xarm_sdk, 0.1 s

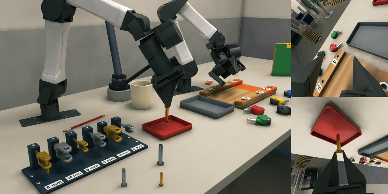R 353 -17 909, 30 42 -85, -85 53 -3, 16. L 270 342 928, 83 -32 -46, -56 -47 -68, 75. Camera 994 -498 1197, -80 51 -32, 53 85 0
right.set_servo_cartesian([353.4, -16.7, 909.3, -177.8, 31.2, -121.0])
right.set_gripper_position(186)
left.set_servo_cartesian([269.8, 341.5, 927.6, -123.7, -34.7, -90.3])
left.set_gripper_position(850)

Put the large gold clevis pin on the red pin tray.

right.set_servo_cartesian([351.3, -18.6, 899.2, -177.9, 30.9, -121.0])
right.set_gripper_position(130)
